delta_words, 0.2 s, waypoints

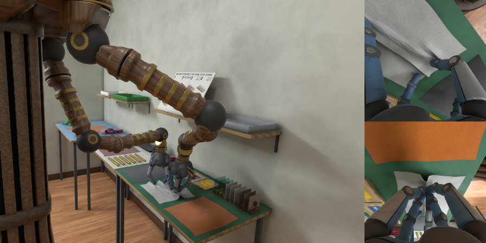R 4 581 1225, -11 98 17, -97 -15 19, 0, tips 0 -8 179, 15 3 177, 2 7 180, -10 1 178. L -103 608 1376, 1 100 -2, -86 0 -52, 42, tips 0 30 178, 145 0 158, 0 -31 179, -146 0 157. Base. Camera 627, 1 17 98, 100 -5 0

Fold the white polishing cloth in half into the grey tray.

Rt500525483i469497478m498464471r534499475 L left 1 down 1 away 2 tipaway 0 open 10t500505501i501500499m499496501r500500500 B500500500
